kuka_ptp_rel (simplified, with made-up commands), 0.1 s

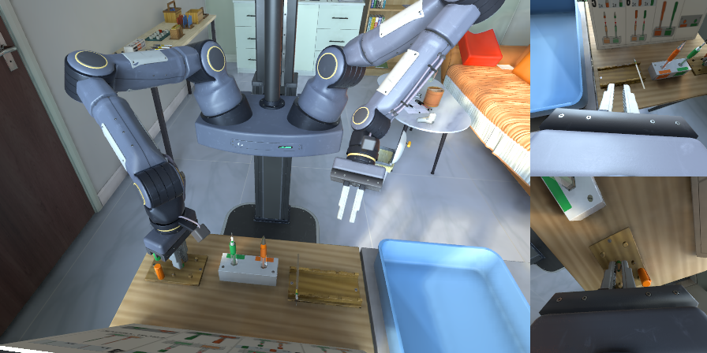R joints 24 71 48 79 105 -69 -24, 557 -154 811, 0 0 -100, 94 -35 0, 10. L joints 41 37 30 135 2 -33 129, 470 211 907, 74 -21 -64, -27 -96 0, 15. Torso joints 542. Base. Camera 968 84 1401, -78 -8 -62, -11 99 0

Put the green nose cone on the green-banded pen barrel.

R: PTP_REL {A1 0.00, A2 -0.52, A3 0.41, A4 0.21, A5 0.35, A6 -0.56, A7 -1.52}
R: GRIP(7.3)
